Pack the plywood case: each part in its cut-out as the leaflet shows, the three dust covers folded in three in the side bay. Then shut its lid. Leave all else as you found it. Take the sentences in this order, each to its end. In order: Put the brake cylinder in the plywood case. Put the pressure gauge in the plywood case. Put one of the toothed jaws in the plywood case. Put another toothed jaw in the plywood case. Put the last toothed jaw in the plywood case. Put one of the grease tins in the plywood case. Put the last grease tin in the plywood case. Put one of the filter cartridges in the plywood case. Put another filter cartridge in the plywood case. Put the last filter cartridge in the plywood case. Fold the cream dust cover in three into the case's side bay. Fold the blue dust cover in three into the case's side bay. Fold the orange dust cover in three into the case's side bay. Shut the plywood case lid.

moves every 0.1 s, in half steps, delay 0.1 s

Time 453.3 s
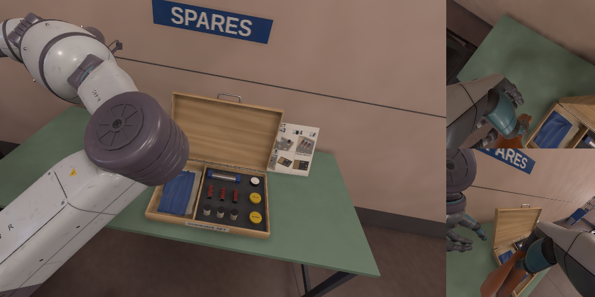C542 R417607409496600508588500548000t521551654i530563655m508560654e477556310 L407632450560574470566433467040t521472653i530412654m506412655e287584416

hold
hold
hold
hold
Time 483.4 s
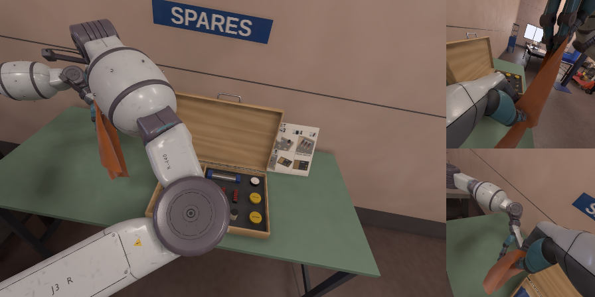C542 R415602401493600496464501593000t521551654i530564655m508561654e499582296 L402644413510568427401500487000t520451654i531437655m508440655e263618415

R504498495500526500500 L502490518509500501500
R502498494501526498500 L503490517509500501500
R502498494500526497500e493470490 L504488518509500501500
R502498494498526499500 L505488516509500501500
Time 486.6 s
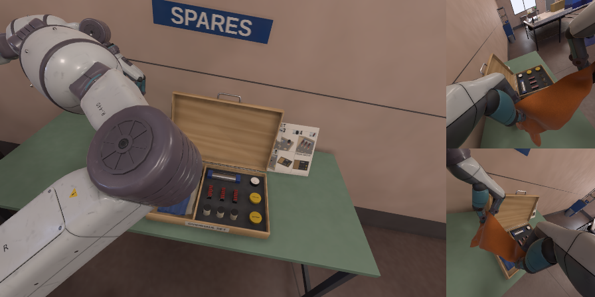C542 R422611393489599497591511539000t522551654i530564655m508560654e483555301 L424618439494599485400494498000t520451654i531437655m508440654e296589419

R510516503497524500500 L524478505515506503500e527468493
R510516503497526500500 L522478504516506502500e525470493
R512518501498526503500 L522476501516506502500
R512516501498522503500 L518478498516504502500
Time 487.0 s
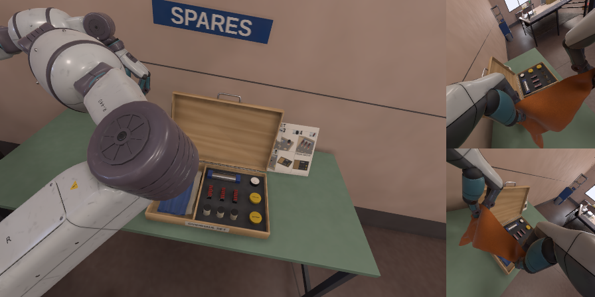C542 R424615394487599498597513521000t522551654i530564655m508560654e481556304 L428613440492600496400492501000t520451654i531437655m508440654e302584417

R509510501497514500500 L513484499
L504494501504502501500
hold
R497500500 L499500502
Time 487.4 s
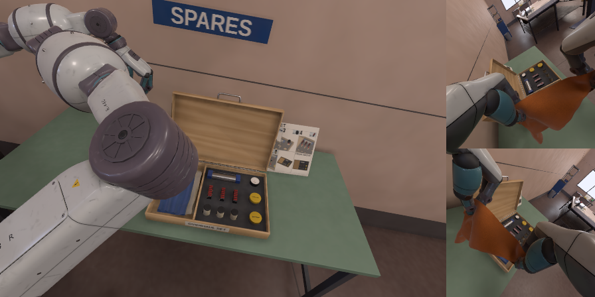C542 R425616394486599498598514515000t522551654i530564655m508560654e481556305 L430611440491600501400491502000t520451654i531437655m508440654e304582417

hold
hold
hold
hold
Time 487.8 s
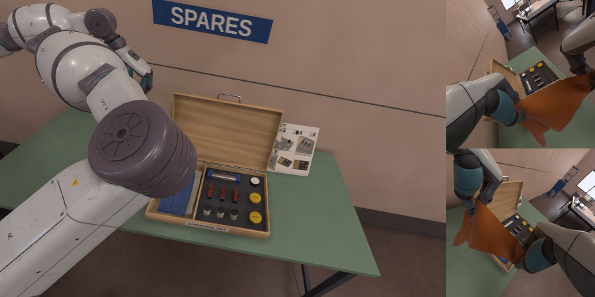C542 R425616394487599498598514515000t522551654i530564655m508560654e481556305 L430611440491600500400491502000t520451654i531437655m508440654e304582417

L499500502
hold
hold
hold
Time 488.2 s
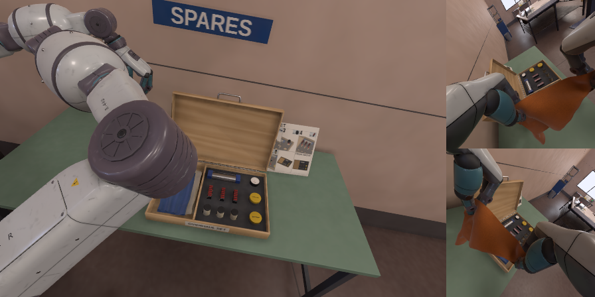C542 R425616394487599498598514515000t522551654i530564655m508560654e481556305 L430611440491600500400491502000t520451654i531437655m508440654e304582417

hold
hold
hold
hold
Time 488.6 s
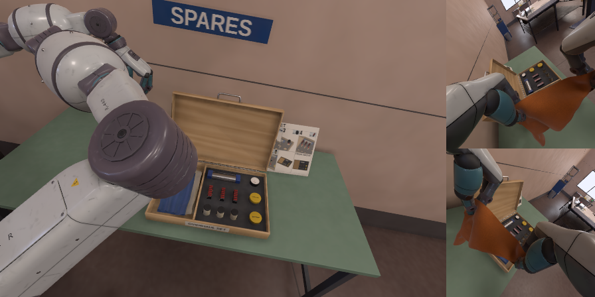C542 R425616394487599498598514515000t522551654i530564655m508560654e481556305 L430611440491600500400491502000t520451654i531437655m508440654e304582417

hold
hold
hold
hold
hold
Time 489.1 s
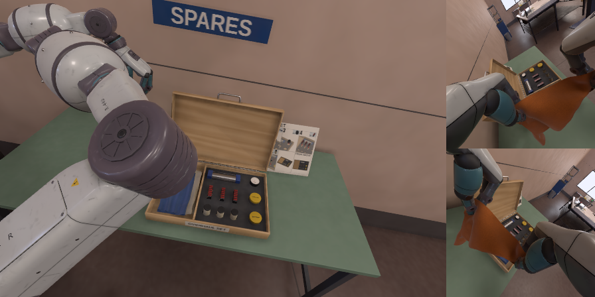C542 R425616394487599498598514515000t522551654i530564655m508560654e481556305 L430611440491600500400491502000t520451654i531437655m508440654e304582417

hold
hold
hold
hold
hold
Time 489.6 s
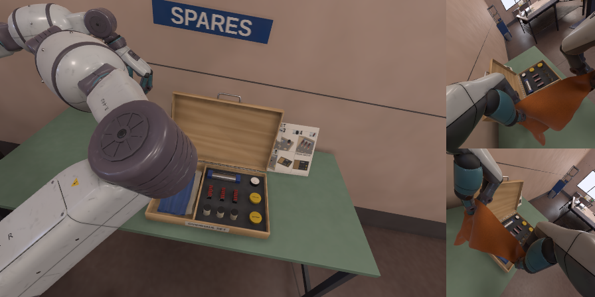C542 R425616394487599498598514515000t522551654i530564655m508560654e481556305 L430611440491600500400491502000t520451654i531437655m508440654e304582417

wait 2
R495494496501488498500 L490510500494498498500
R491486496502478497500e506492485 L480520500488494496500
R489482495504472498500e507492480 L474526501485494497500
R488482496504472498500 L475524497485494497500
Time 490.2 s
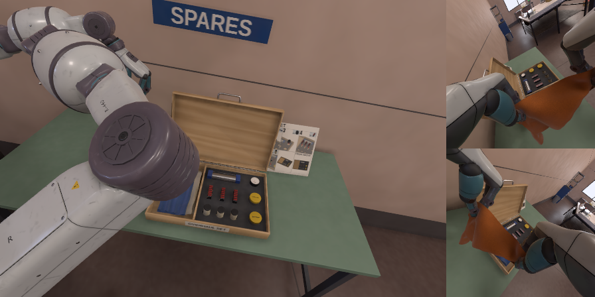C542 R424614393488599498596512525000t522551654i530564655m508560654e481556303 L428614440492600495400492500000t520451654i531437655m508440654e301584417

R491484496503472500500 L474528496485494497500
R494482498503472500500 L476524495485496497500
R496484499504470498500 L476526495485496497500
R493486500504470498500 L476524492485494497500
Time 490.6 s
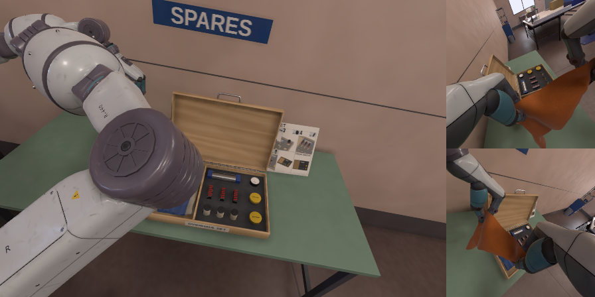C542 R422610393490599498588510547000t522551654i530564655m508560654e484556299 L422620438496599483400495497000t520451654i531437655m508440654e293591419

R494486501503472500500 L474522491485494497500
R493486500503472500500e513504482 L475522490485496497500e468520499
R494490501503472500500e513504482 L474522491485496497500e468518499
R496488502503472500500 L475522490485496497500e468522499
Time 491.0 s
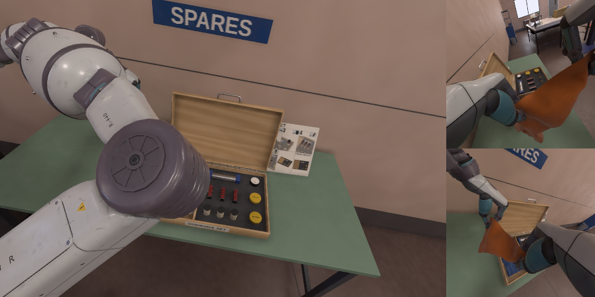C542 R421608393492600498578508562000t521551654i530564655m508560654e487557297 L418624436499597475400497494000t520451654i531436655m508440654e288594419

R496490505503472500500 L475524490485496497500e473522500
R496490505504472501500 L478520489485498497500
R495490504504472501500 L478516489485498497500
R495494504503472500500 L478520486485498497500
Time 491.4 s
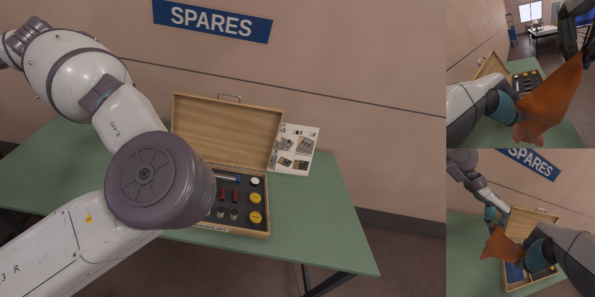C542 R420606394492600499564506577000t521551654i530564655m508560654e489559294 L413627434502594465400499492000t520451654i531436655m508440654e282598418

R494492505503472500500 L478518486487498498500
R495494506502472501500 L479518488487498498500
R496496505502472501500 L481518486486498499500
R496496505503472502500e514516488 L482516487486498499500
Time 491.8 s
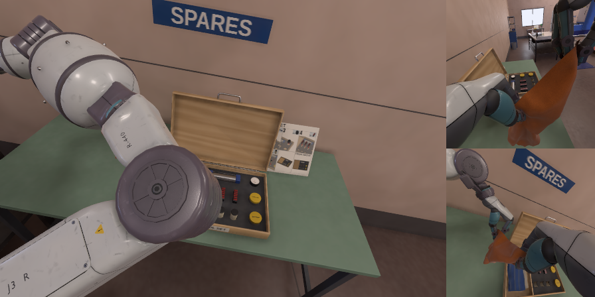C542 R419604395493600499546505588000t521551654i530564655m508560654e493563292 L408631430504590456400500490000t520451654i531436655m508440654e276603418

R496496505503472502500 L483516485487500498500
R496496505502472501500 L483516485487500498500
R495496506502472501500 L482514487487500498500
R494496508502472501500 L483514485486500499500
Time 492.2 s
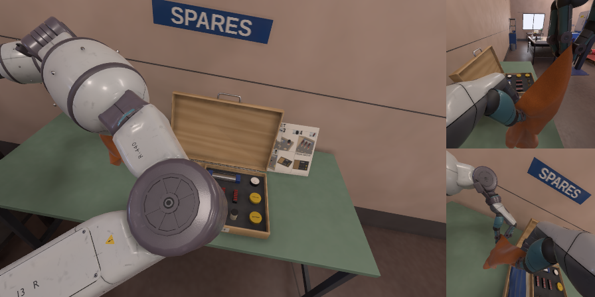C542 R418603396493600499525503597000t521551654i530564655m508561654e496568290 L404635426506584447401501490000t520451654i531436655m508440654e271608417

R495498506502474501500 L483514485486500499500
R495500506502474501500 L485514484486500499500e484508495
R495498506502472501500 L485514484488500499500e484508495
R494500505502472501500 L485512484488500499500
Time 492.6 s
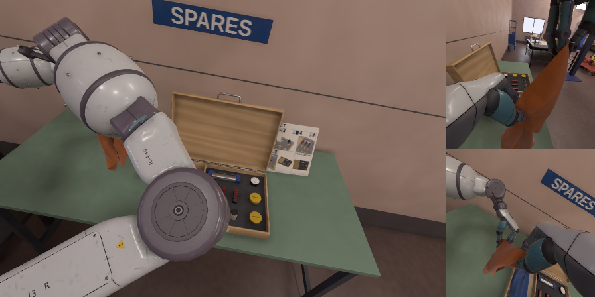C542 R417603398493600498508502600000t521551654i530563655m508561654e497571291 L402637423506580440401500490000t520450654i531436655m508440654e268611416

R494500505502472501500e505516504 L486514485486500499500
R494500508500472503500 L486514485486500499500
R494500508500472503500 L487514483487500498500
R495502506502472501500 L489514485488500499500
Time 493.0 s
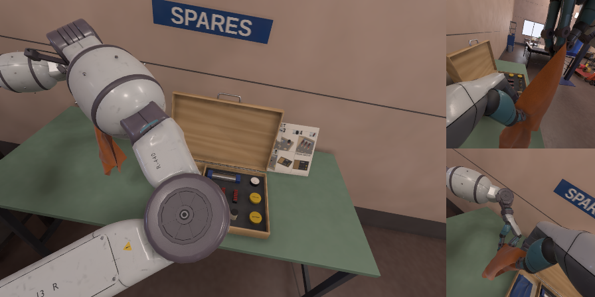C542 R415603399492600497485502599000t521551654i530563655m508561654e499577292 L398640419507573432401500490000t520450654i531436655m508440654e264615415

R494500505502472501500 L490512483488500499500
R494502505500474503500 L490512483488500499500
R493502507499474502500 L489512485487500498500
R493504507500472500500 L489512485486500499500
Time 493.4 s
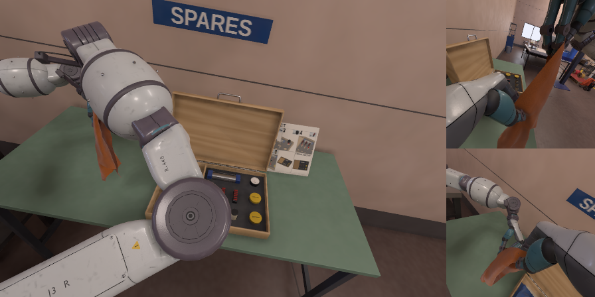C542 R414603400492600497466501594000t520551654i530563655m508561654e500582295 L396642415508567426401501490000t520450654i531436655m508440654e261618414

R491504506500472500500e497516518 L492514484487500501500
R493504507502472501500e498518516 L492512484488500499500
R494502505502472501500e497518518 L492510484488500499500
R493504503499474502500 L493510485488500499500
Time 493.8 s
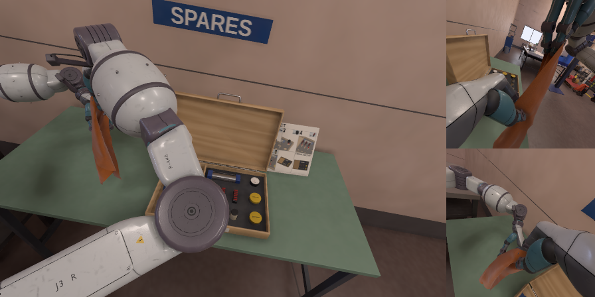C542 R412604401493600496447500585000t520551654i530563655m508561654e499586299 L394645411508560421401500490000t520450654i531436655m508440654e259621413

R495502504499484502500 L497506490
hold
hold
hold
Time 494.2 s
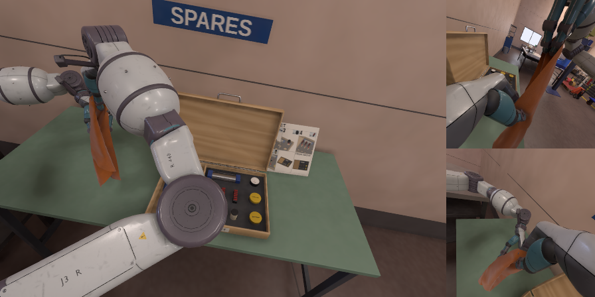C542 R412604402493600495441500581000t520551654i530563655m508561655e499587301 L394645410508558419401500490000t520450654i531436655m508440655e259622413

hold
hold
hold
hold
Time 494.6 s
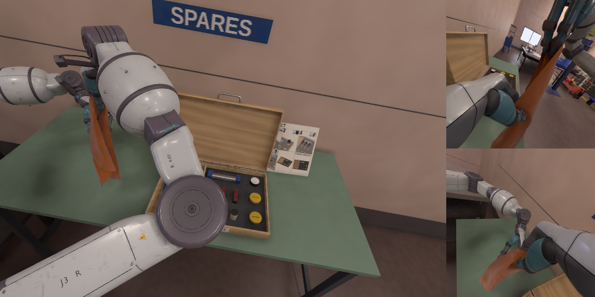C542 R412604402493600495442500581000t520551654i530563655m508561655e499587301 L394645410508558419401500490000t520450654i531436655m508440655e259622413

Lt506462481i497527487m499512493
Lt504478490i498511495m498501497
Lt502503498i499492499m498487500
Lt501517500i499481500m497478502
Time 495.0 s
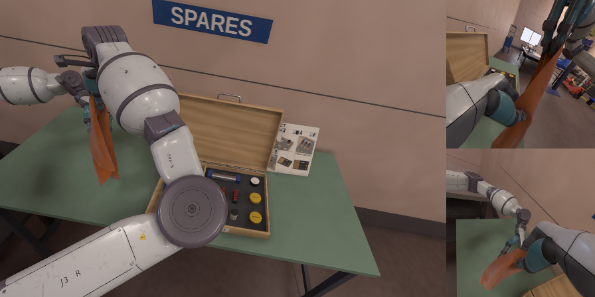C542 R412604402493600495442500581000t520551654i530563655m508561655e499587301 L394645410508558419401500490000t520450653i530434655m508436654e259622413

Lt502521500i500478500m498483500
Lt500517501i500485500m498486500
Lt500506500i500495499m499494499
Li500501499m500497500
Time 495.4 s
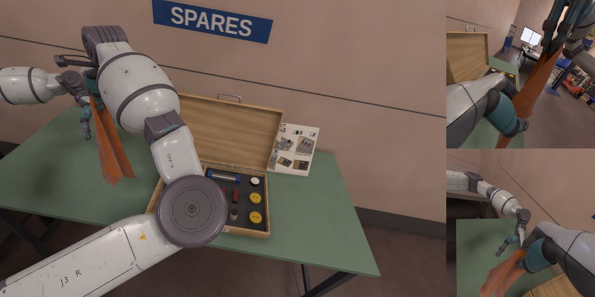C542 R412604402493600495442500581000t520551654i530563655m508561655e499587301 L394645410508558419401500490034t522469653i530414655m506415654e259622413

Lt500499500
Li500501500
hold
hold
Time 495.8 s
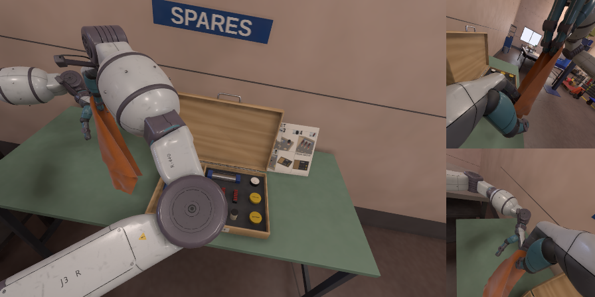C542 R412604402493600495442500581000t520551654i530563655m508561655e499587301 L394645410508558419401500490033t522469653i530416654m506415654e259622413

hold
hold
hold
hold
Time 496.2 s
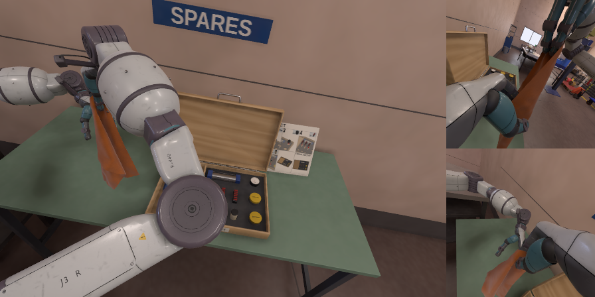C542 R412604402493600495442500581000t520551654i530563655m508561655e499587301 L394645410508558419401500490033t522469653i530416654m506415654e259622413

hold
hold
hold
hold
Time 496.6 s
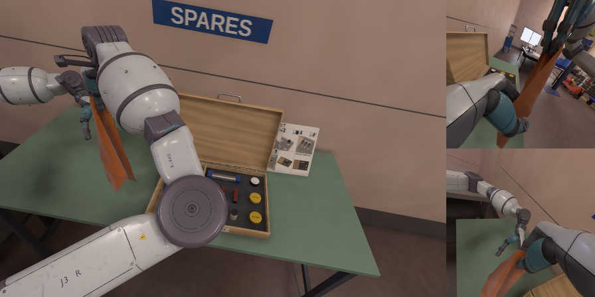C542 R412604402493600495442500581000t520551654i530563655m508561655e499587301 L394645410508558419401500490033t522469653i530416654m506415654e259622413

hold
hold
hold
hold
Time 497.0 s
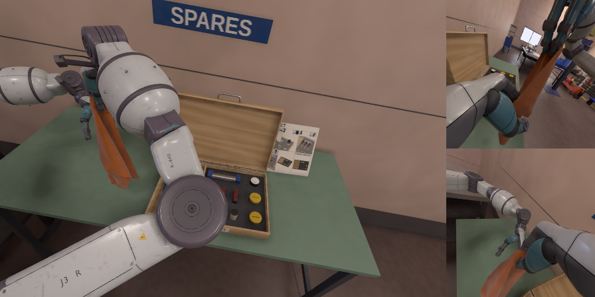C542 R412604402493600495442500581000t520551654i530563655m508561655e499587301 L394645410508558419401500490033t522469653i530416654m506415654e259622413

hold
hold
hold
hold
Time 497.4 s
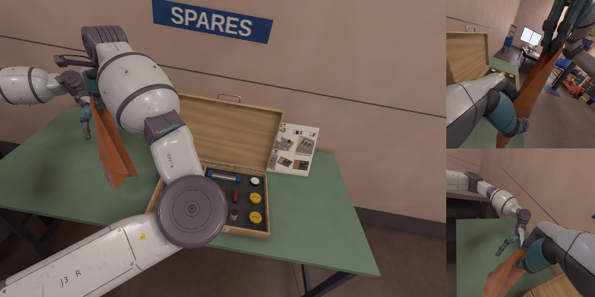C542 R412604402493600495442500581000t520551654i530563655m508561655e499587301 L394645410508558419401500490033t522469653i530416654m506415654e259622413

hold
hold
hold
hold
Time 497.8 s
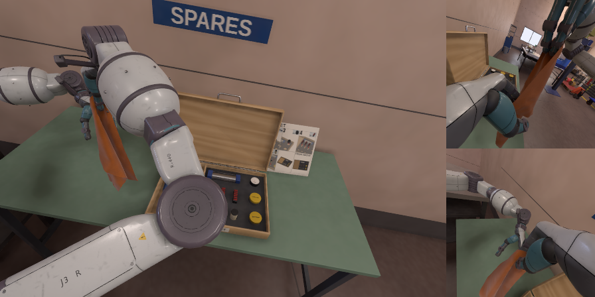C542 R412604402493600495442500581000t520551654i530563655m508561655e499587301 L394645410508558419401500490033t522469653i530416654m506415654e259622413

hold
hold
hold
hold
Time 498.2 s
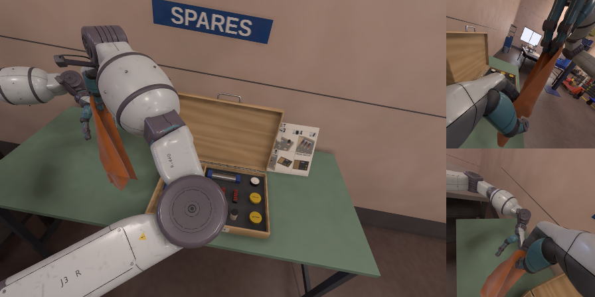C542 R412604402493600495442500581000t520551654i530563655m508561655e499587301 L394645410508558419401500490033t522469653i530416654m506415654e259622413

hold
hold
hold
hold
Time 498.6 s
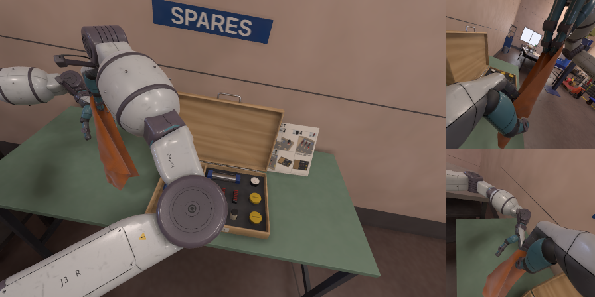C542 R412604402493600495442500581000t520551654i530563655m508561655e499587301 L394645410508558419401500490033t522469653i530416654m506415654e259622413

hold
hold
hold
hold
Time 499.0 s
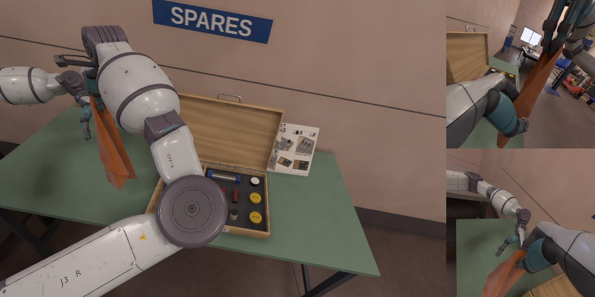C542 R412604402493600495442500581000t520551654i530563655m508561655e499587301 L394645410508558419401500490033t522469653i530416654m506415654e259622413

hold
hold
hold
hold
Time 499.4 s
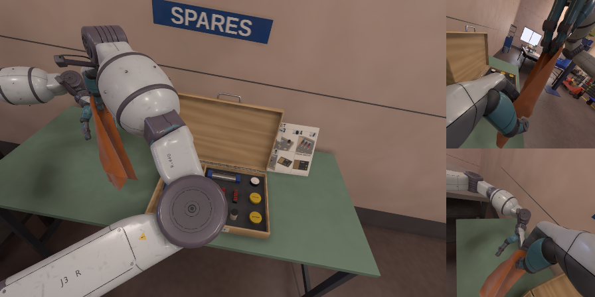C542 R412604402493600495442500581000t520551654i530563655m508561655e499587301 L394645410508558419401500490033t522469653i530416654m506415654e259622413

hold
hold
hold
hold
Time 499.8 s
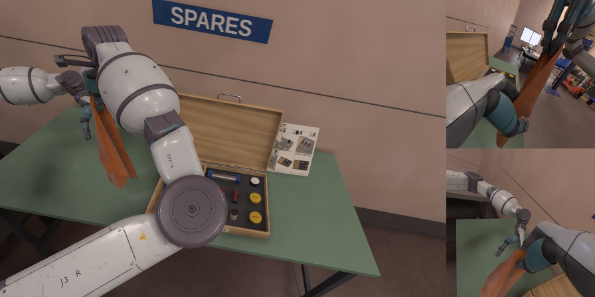C542 R412604402493600495442500581000t520551654i530563655m508561655e499587301 L394645410508558419401500490033t522469653i530416654m506415654e259622413

hold
hold
hold
hold
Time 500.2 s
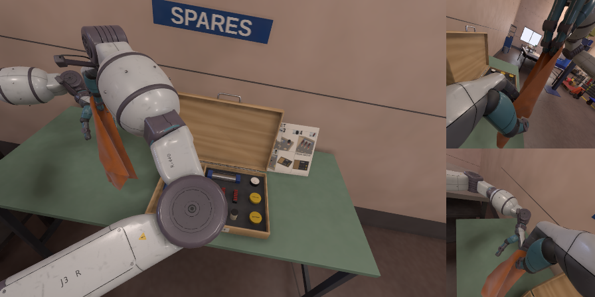C542 R412604402493600495442500581000t520551654i530563655m508561655e499587301 L394645410508558419401500490033t522469653i530416654m506415654e259622413

hold
hold
hold
hold
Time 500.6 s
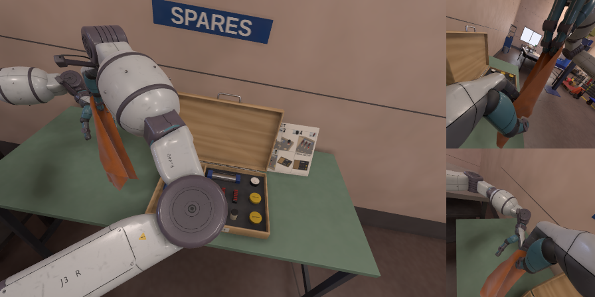C542 R412604402493600495442500581000t520551654i530563655m508561655e499587301 L394645410508558419401500490033t522469653i530416654m506415654e259622413

L501500498m500501500
L502500497t500496500i500503500m500504500
L504500495i500504500m500505500e500494500
Lt500496500i500504500m500505500e500492500
L502498497498500499500t500496500i500504500m500505500
L504498498i500504500m500505500
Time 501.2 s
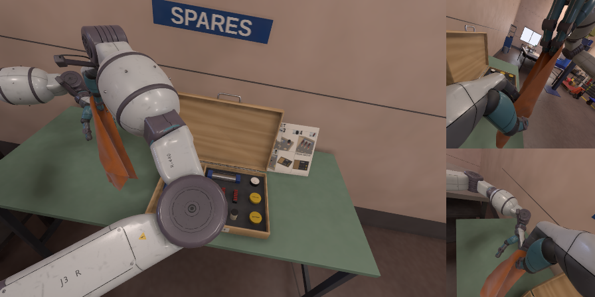C542 R412604402493600495442500581000t520551654i530563655m508561655e499587301 L395645409508558419401500490025t522465653i530419654m506420654e259621413

Lt500497500i500504500m500505500
Lt499496500i500504500m500505500
L500500500i500504500m500505500
Lt500496500i500504500m500505500
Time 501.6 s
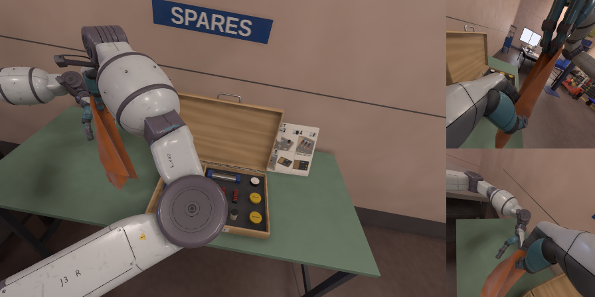C542 R412604402493600495442500581000t520551654i530563655m508561655e499587301 L395645409509557418401501490014t521460653i530425654m506427655e259621413

Lt500496500i500504500m500505500
Lt500496500i500504500m500505500
Lt500496500i500505500m500505500
Lt500496500i500505500m500505500
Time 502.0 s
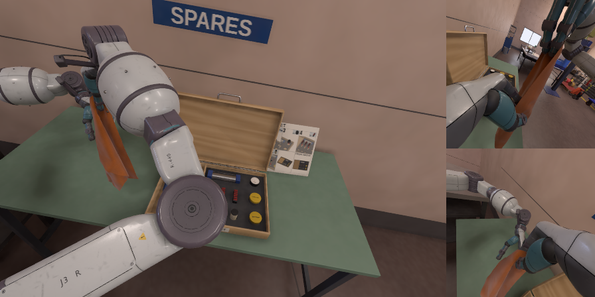C542 R412604402493600495442500581000t520551654i530563655m508561655e499587301 L395645409509557418401501490005t521456653i530429655m506432655e259621413

Lt500496500i500505500m500505500
Lt500496500i500505500m500504500
Lt500496500i500505500
Lt500494500i500506499
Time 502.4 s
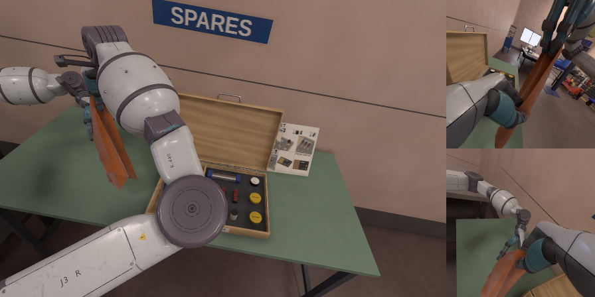C542 R412604402493600495442500581000t520551654i530563655m508561655e499587301 L395645409509557418401501490000t521453654i530434655m506438655e259621413

Lt500493499
Lt501489496i499509497m500504498
Lt502474490i499519493m501508496
R504498498500508500500 L500496503503500502500t504461482i498528487m501512493
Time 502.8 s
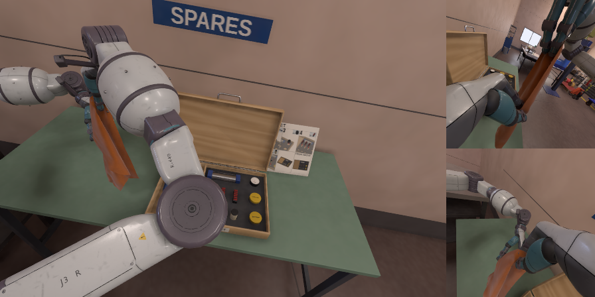C542 R412604402493600495442500581000t520551654i530563655m508561655e499587301 L395645409509557418401501490000t522453655i530435656m506439655e259621413

R510498497498520499500 L502492511509500501500t505458480i497529486m501512493
R512496494500526497500 L504488515512500501500
R511496491501528498500 L504488518513500502500
R512496494501528498500 L504488518513502502500
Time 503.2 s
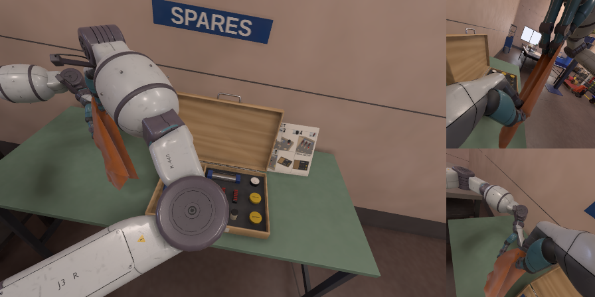C542 R413604401493600495454501589000t521551654i530564655m508561655e500584297 L396643412508562422401500490000t520450654i531437655m504441654e260619414

R512498494498528499500 L506488519513502502500
R509496494498528499500e498472482 L509488519513500502500
R509498494498528499500e500474480 L509488519513500499500
R507498493501528498500e497474483 L509488519513500499500
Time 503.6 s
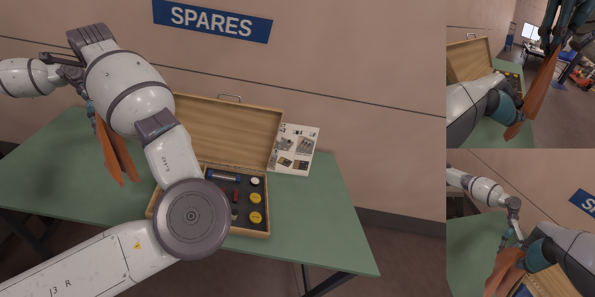C542 R416604400493600496471502596000t521551654i530564655m508561655e500581294 L397641415507568427400499490000t520450654i531437655m504441654e262617414

R506500492500528497500e498478486 L509488519513500502500
R504496491498528499500e494472488 L512486521513500502500
R505500494498528499500 L513488519513500502500
R505498494500528500500 L515486521514500501500
